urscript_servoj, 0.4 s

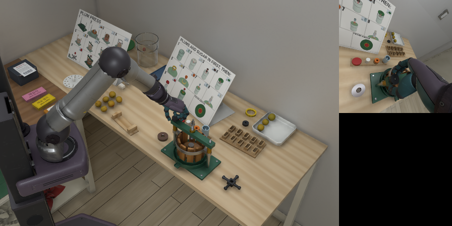R joints 15 43 35 108 84 -36 -73, 576 70 188, -1 0 -100, 96 -30 -1, 38, tips 15 21 124, 23 73 126, 6 73 125, -10 40 66, -22 39 59. Torso joints 747. Base. Camera 7 -1048 1391, 32 66 -68, 90 -43 1
servoj([0.2689, 0.7442, 0.6159, 1.8811, 1.4575, -0.6279, -1.2749])
rq_move(155)
set_thumb([0.015, 0.021, 0.124])
set_index([0.023, 0.073, 0.126])
set_middle([0.006, 0.073, 0.125])
set_ring([-0.010, 0.040, 0.066])
set_little([-0.022, 0.039, 0.059])
set_torso([0.747])
set_base([0.000, 0.000, 0.0000])

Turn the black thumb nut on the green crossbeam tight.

servoj([0.2689, 0.7453, 0.6158, 1.8808, 1.4583, -0.6274, -1.2749])
rq_move(189)
set_thumb([0.016, 0.029, 0.123])
set_index([0.023, 0.063, 0.124])
set_middle([0.006, 0.064, 0.124])
